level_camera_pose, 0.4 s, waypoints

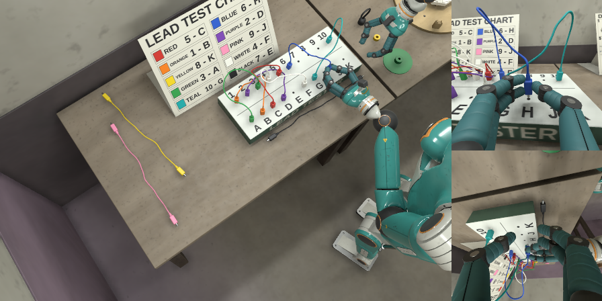R 446 1234 760, -46 86 -23, 46 0 -89, 35, tips 0 -27 145, 12 26 147, -12 25 146. L 326 1258 688, -63 7 77, 78 8 63, 9, tips 0 16 145, 12 -10 146, -12 -9 147. Base. Camera 1351, 0 95 32, 100 0 0
R612808440454586477546500411035t500500500i500500500m500500500 L582815422437507577578508563009t500500500i500500500m500500500 B500500500

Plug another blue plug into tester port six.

R612808440454586476546500411036 L580816424437507577577509563000t500489496i500509496m500507497
